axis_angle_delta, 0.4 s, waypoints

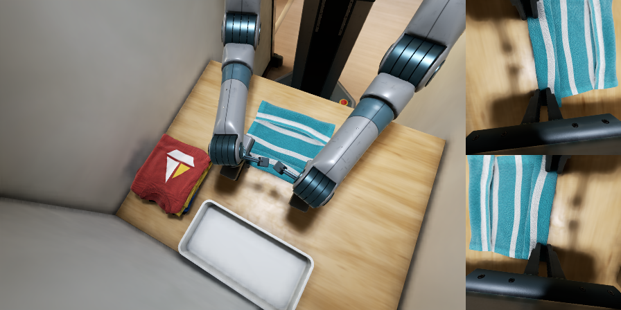R 568 -148 17, -22 7 -97, 96 -14 -23, 15. L 592 41 18, -24 -2 -97, -96 15 23, 15. Camera 789 -23 812, -27 -21 -94, -31 94 -12

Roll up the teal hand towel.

right position: -0.5 0.1 -0.4; gripper: 0.8
left position: -0.5 0.1 -0.4; rotation: 0.60 -0.80 -0.01 0.2; gripper: 0.7
